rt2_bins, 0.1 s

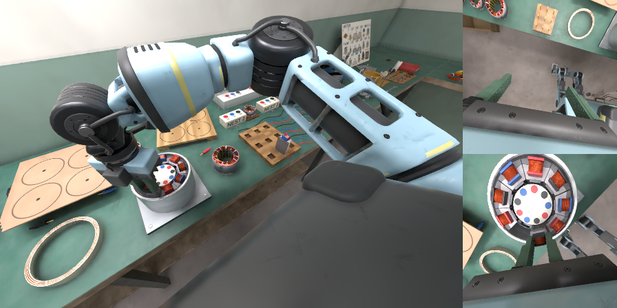R 473 7 126, 0 0 -100, -67 -74 0, 24. L 279 432 433, 0 0 -100, 0 -100 0, 110. Base. Head -36 48. Camera 193 -46 464, 54 -39 -74, -59 -81 0

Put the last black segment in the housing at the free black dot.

0 128 128 124 128 128 128 255 128 128 128 128 128 128 0 128 128 128 128 128
